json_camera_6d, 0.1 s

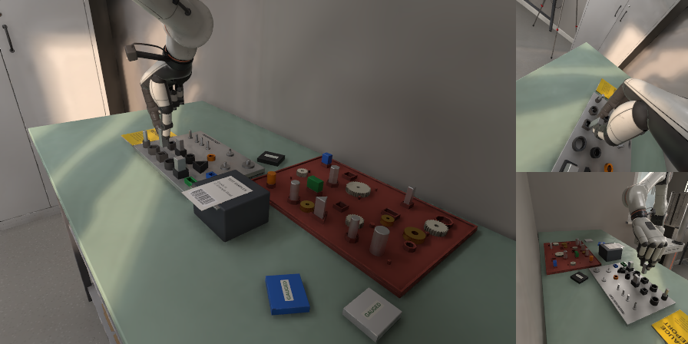R -247 -111 816, -3 89 46, -62 -37 69, 3, tips 21 48 177, 23 80 178, 9 64 90, -14 60 80, -31 59 73. Base. Camera 394, 3 -89 -46
{"arm": {"position": [-0.247, -0.111, 0.816], "rotation": [-0.781, 0.260, -0.567, -0.623, -0.375, 0.686], "gripper": 0.003, "thumb": [0.021, 0.048, 0.177], "index": [0.023, 0.080, 0.178], "middle": [0.009, 0.064, 0.090], "ring": [-0.014, 0.060, 0.080], "little": [-0.031, 0.059, 0.073]}, "base": [0.000, 0.000, 0.000]}

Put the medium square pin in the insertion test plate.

{"arm": {"position": [-0.259, -0.102, 0.827], "rotation": [-0.781, 0.257, -0.569, -0.623, -0.381, 0.683], "gripper": 0.000, "thumb": [0.023, 0.064, 0.172], "index": [0.025, 0.064, 0.173], "middle": [0.009, 0.064, 0.089], "ring": [-0.014, 0.060, 0.079], "little": [-0.030, 0.059, 0.073]}, "base": [0.000, 0.000, 0.000]}
